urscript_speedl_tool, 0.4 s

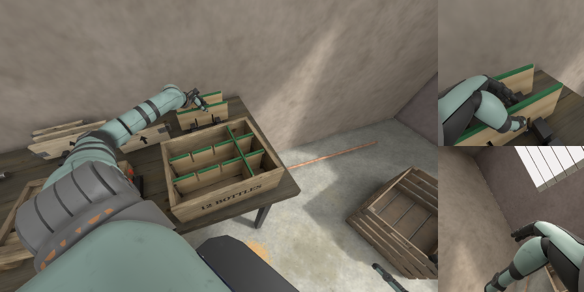R 334 420 20, -8 12 99, 96 -27 11, 81, tips 13 -10 103, 18 89 104, 3 90 105. L -101 481 626, 61 79 6, 19 -7 -98, 29, tips 13 -18 104, 18 -60 106, 4 -60 105. Base. Head 40 46. Camera 1369, -6 78 63, 100 8 0

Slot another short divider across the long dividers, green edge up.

speedl(in_tool([0.000, 0.000, 0.000, 0.00, 0.00, 0.00]), a=5) # right
rq_move(0) # right
set_thumb([0.000, 0.000, 0.000]) # right
set_index([0.000, 0.000, 0.000]) # right
set_middle([0.000, 0.000, 0.000]) # right
speedl(in_tool([-0.036, -0.008, 0.045, 0.00, 0.00, 0.00]), a=5) # left
rq_move(163) # left
set_thumb([0.000, 0.000, 0.000]) # left
set_index([0.000, 0.000, 0.000]) # left
set_middle([0.000, 0.000, 0.000]) # left
set_base([0.000, 0.000, 0.000])
set_head([0.00, 0.00])
